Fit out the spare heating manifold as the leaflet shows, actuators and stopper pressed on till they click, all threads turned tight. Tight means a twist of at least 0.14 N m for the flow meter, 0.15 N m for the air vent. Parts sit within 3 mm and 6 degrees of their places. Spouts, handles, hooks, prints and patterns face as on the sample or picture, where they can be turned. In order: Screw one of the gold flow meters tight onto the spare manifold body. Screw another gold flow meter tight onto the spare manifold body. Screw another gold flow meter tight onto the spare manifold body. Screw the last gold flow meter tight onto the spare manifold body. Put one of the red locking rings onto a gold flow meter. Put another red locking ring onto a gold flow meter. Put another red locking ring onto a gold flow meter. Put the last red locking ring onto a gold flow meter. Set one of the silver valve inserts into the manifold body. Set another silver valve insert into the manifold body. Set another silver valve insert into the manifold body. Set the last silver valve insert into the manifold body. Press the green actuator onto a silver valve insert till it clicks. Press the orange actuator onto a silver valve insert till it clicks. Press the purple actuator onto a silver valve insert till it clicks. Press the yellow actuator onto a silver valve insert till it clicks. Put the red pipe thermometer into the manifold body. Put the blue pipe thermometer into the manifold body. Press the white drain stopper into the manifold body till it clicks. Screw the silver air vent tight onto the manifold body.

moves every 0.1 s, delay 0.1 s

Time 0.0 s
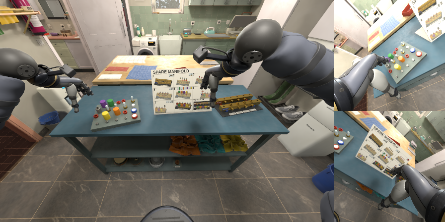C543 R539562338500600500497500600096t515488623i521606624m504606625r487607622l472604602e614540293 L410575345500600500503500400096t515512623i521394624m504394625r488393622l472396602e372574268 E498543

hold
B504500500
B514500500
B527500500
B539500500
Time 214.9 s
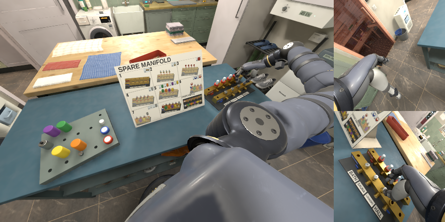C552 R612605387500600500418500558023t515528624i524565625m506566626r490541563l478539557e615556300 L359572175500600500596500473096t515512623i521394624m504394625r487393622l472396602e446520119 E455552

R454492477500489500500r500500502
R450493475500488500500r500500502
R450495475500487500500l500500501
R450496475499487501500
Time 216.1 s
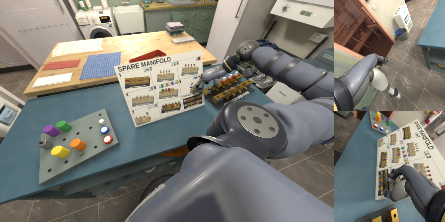C552 R547598354501600500400501505027t515526625i524567625m506568625r490541566l478539560e617553292 L359571175500600500596500473096t515512623i521394624m504394625r488393622l472396602e446520118 E455552

R450499475500485501500
R451500476499484500500
R453501478499483500500e485501538
R461502482500482501500
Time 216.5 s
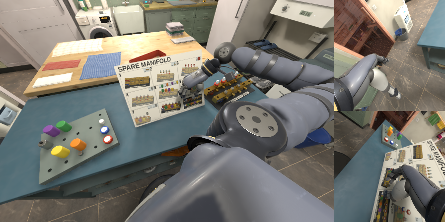C552 R525598344501600500402501482027t515526625i524567625m506568625r490541566l478539560e613552304 L359571175500600500596500473096t515512623i521394624m504394625r488393622l472396602e446520119 E455552

R468501485500482501500
R466501483500485500500
R459502479500488500500
R453502477500491501500
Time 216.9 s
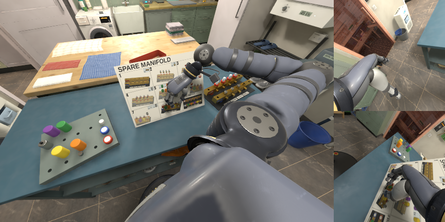C552 R509598336501600500409501459027t515526625i524567625m506568625r490541566l478539560e605552320 L359572175500600500596500473096t515512623i521394624m504394625r488393622l472396602e445520118 E455552

R450502476500494501500
R450502475500494500500
R450502475500492500500
R450501476500491501500e444497537 Le500500500
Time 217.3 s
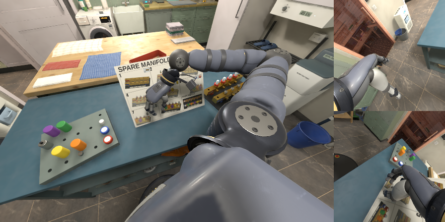C552 R488599325501600500414501449027t515526625i524567625m506568625r490541566l478539560e588551338 L359572175500600500596500473096t515512623i521394624m504394625r488393622l472396602e446520118 E455552

R450502476500490501500
R450502475500490501500
R450502475499490501500
R450501475500490501500
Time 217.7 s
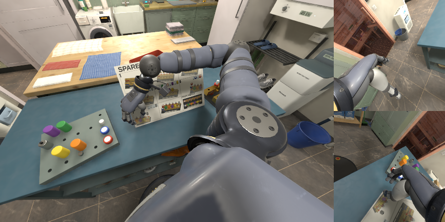C552 R466600314500600500423500436027t515526625i524567625m506568625r490541566l478539560e562550353 L359572175500600500596500473096t515512623i521394624m504394625r488393622l472396602e446520118 E455552

R450502475500490500500e432498508
R450502475500490500500e435499503
R450502475500490501500e437501497
R450503475500489501500e438503492
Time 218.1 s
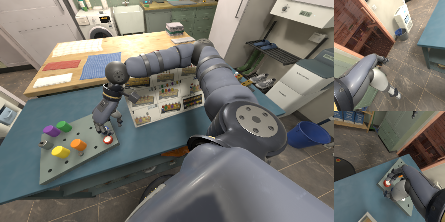C552 R444601304501600500434501425027t515526625i524567625m506568625r490541566l478539560e533550357 L359572175500600500596500473096t515512623i521394624m504394625r488393622l472396602e446520118 E455552

R450504476500489501500e440504487
R453504477500490501500
R456504478500491501500
R461504480500492501500
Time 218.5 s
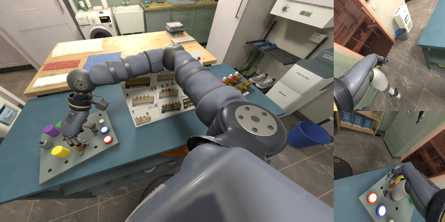C552 R423603293501600500446500416027t515526625i524567625m506568625r490541566l478539560e507552351 L359572175500600500596500473096t515512623i521394624m504394625r488393622l472396602e446520118 E455552

R467505483500493501500
R475507487500495501500e472504483
R482508491500496501500
R490509496
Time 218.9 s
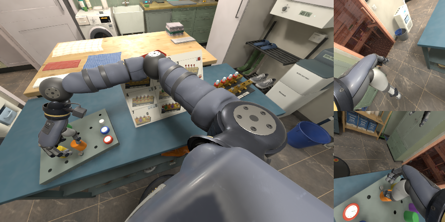C552 R410606286500600500455500411027t515526625i524567625m506568625r490541566l478539560e491555343 L359572175500600500596500473096t515512623i521394624m504394625r487393622l472396602e446520119 E455552

R497509499
hold
hold
hold
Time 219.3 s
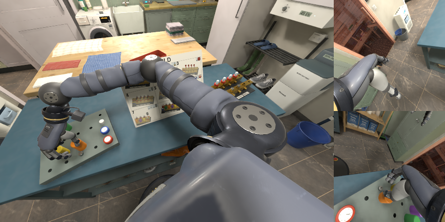C552 R408608286500600500456500410027t515526625i524567625m506568625r490541566l478539560e488557341 L359572175500600500596500473096t515512623i521394624m504394625r488393622l472396602e446520118 E455552

R500500500
R500501500
R500505500
R500510500
R500516500
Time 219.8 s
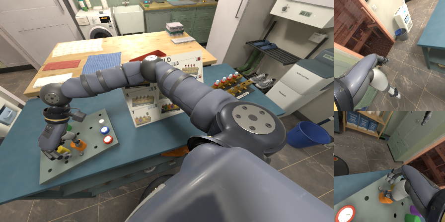C552 R408610286500600500456500410027t515526625i524567625m506568625r490541566l478539560e488558341 L359572175500600500596500473096t515512623i521394624m504394625r488393622l472396602e446520119 E455552

R500521499
R500520499
R500517500t500505500i500496500m500496500
R500512500t500506500i500495500m500495500
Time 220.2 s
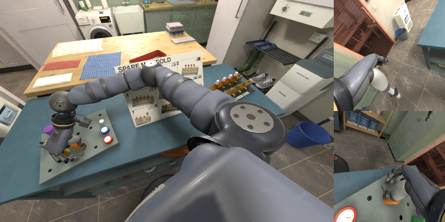C552 R408618285500600500456500410026t515526625i524567625m506567625r490541566l478539560e488563340 L359572175500600500596500473096t515512623i521394624m504394625r487393622l472396602e446520118 E455552

R501508500i500495500m500495500e498501499
R501504500t500505500i500495500m500495500
Rt500505500i500495500m500495500
R500502501t500505500i500495500m500495500
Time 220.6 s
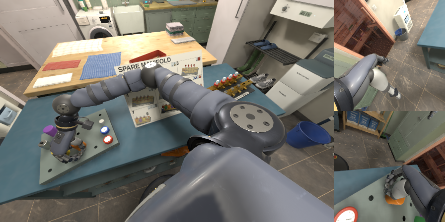C552 R408621285499600500456500410013t515533625i524560625m506561625r490541566l478539560e488564340 L359572175500600500596500473096t515512623i521394624m504394625r488393622l472396602e446520119 E455552

Rt500501500i499499500m500499500
Rt501506498i499498499m500498499
Rt501510496i499496498m500497498r500500497l501500498
R500500500t501513496i499494498m500495498
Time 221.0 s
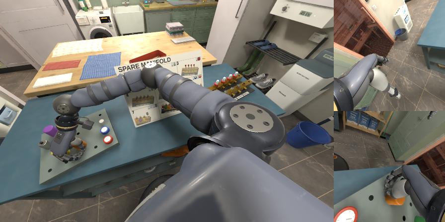C552 R408621286499600500456500410011t515534625i524559626m506559625r490541566l478539560e488564340 L359572175500600500596500473096t515512623i521394624m504394625r488393622l472396602e446520119 E455552

R500494500m500495498r500500497l501500497
R500486500r500500497
R501474500t501511497l501500498
R504466502500501500500r500500497l500500498
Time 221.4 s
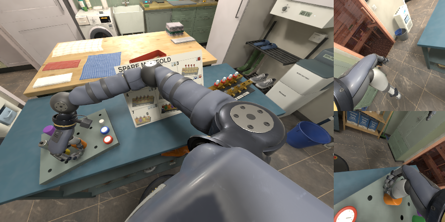C552 R408617286500600500456500410009t515535624i524559626m506559625r490540562l479539556e488563340 L359572175500600500596500473096t515512623i521394624m504394625r487393622l472396602e446520118 E455552

R520470510500505500500e520478516
R538480520500510499500r500501497l500500498
R548487525500513499500
R550489526500514500500r500501498l500501498
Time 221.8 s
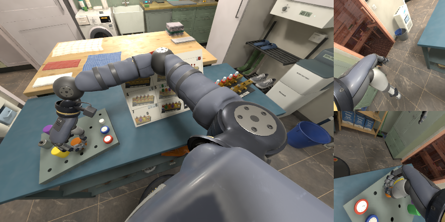C552 R419605291500600500447500415009t515535624i524559626m506559625r490541559l479540554e497554347 L359571175500600500596500473096t515512623i521394624m504394625r487393622l472396602e446520119 E455552

R550492526500514500500
R549493526500513499500e562489515
R549494525499513499500r500501499l500501499
R549493526500513500500
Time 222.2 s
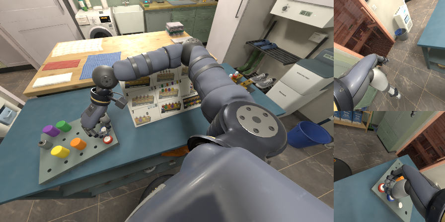C552 R440602303500600500430500428009t515535624i524559626m506559625r490541557l478541552e523550356 L359571175500600500596500473096t515512623i521394624m504394625r488393622l472396602e446520119 E455552

R550494526500513499500
R550494526500513499500r499501499l500501499
R549494526500513500500e568498486
R549494526500513500500e566497479
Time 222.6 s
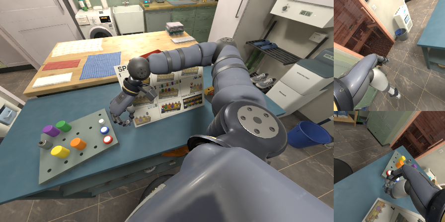C552 R462599314499600500417500444009t515535624i524559626m506559625r490543556l478542551e552549355 L359571175500600500596500473096t515512623i521394624m504394625r488393622l472396602e446520118 E455552

R549495526500513499500
R549495526500513499500
R549495526500512499500
R550495526500512499500
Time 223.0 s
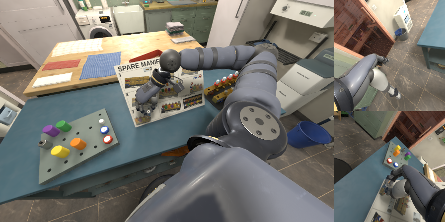C552 R480597324499600500409499459009t515535624i524559626m506559625r490543556l478542551e580550344 L359571175500600500596500473096t515512623i521394624m504394625r488393622l472396602e446520118 E455552

R550495526500511499500
R549495526500509499500
R547495525500505499500
R545495525500503500500
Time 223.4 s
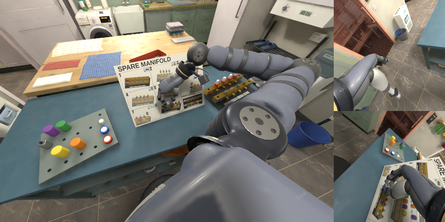C552 R502595335500600500403500474009t515535624i524559626m506559625r490543556l478542551e601552325 L359571175500600500596500473096t515512623i521394624m504394625r487393622l472396602e446520119 E455552

R546495525500508500500
R547495525500514499500e518507464
R544495522500518499500
R539496520500519499500
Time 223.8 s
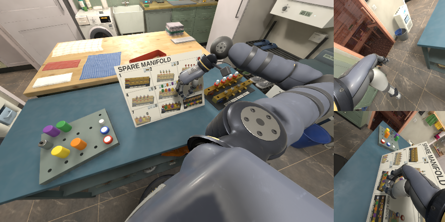C552 R522593346500600500401500487009t515535624i524559626m506559625r490543556l478542551e611555309 L359572175500600500596500473096t515512623i521394624m504394625r487393622l472396602e446520118 E455552

R537497519500519499500
R537497520500519500500
R541500522500519500500e507503475
R547502524500519499500e505504479
